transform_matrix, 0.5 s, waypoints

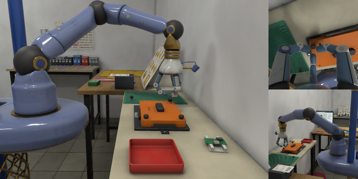R 550 81 854, 0 0 -100, -71 -70 0, 19, tips 0 -18 133, 16 9 132, -15 9 132. Base. Camera 398 -673 1047, 1 98 -22, 100 -1 1
matrix: 0.701 -0.713 0.002 0.550 -0.713 -0.701 0.003 0.081 -0.001 -0.004 -1.000 0.854; gripper: 0.019; thumb: 0.000 -0.018 0.133; index: 0.016 0.009 0.132; middle: -0.015 0.009 0.132
base: 0.000 0.000 0.000

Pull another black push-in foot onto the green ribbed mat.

matrix: 0.705 -0.709 0.000 0.554 -0.709 -0.705 -0.003 0.079 0.003 0.002 -1.000 0.830; gripper: 0.020; middle: -0.016 0.009 0.132
